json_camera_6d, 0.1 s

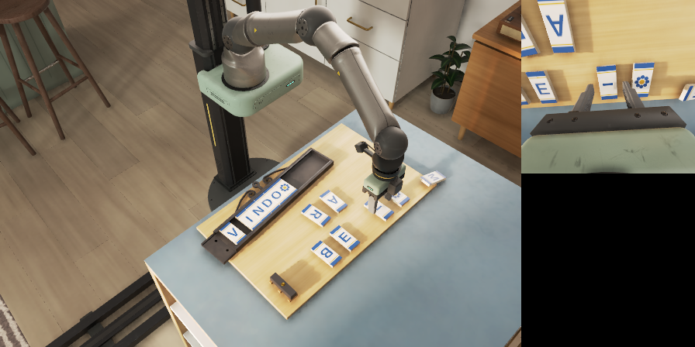R 318 76 1299, 7 66 75, 74 -54 40, 53. Base. Camera 1091, -7 -66 -75
{"arm": {"position": [0.318, 0.076, 1.299], "rotation": [-0.666, -0.527, 0.528, 0.743, -0.537, 0.400], "gripper": 0.053}, "base": [0.000, 0.000, 0.000]}

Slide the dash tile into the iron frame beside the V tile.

{"arm": {"position": [0.319, 0.087, 1.311], "rotation": [-0.666, -0.528, 0.528, 0.743, -0.537, 0.400], "gripper": 0.053}, "base": [0.000, 0.000, 0.000]}
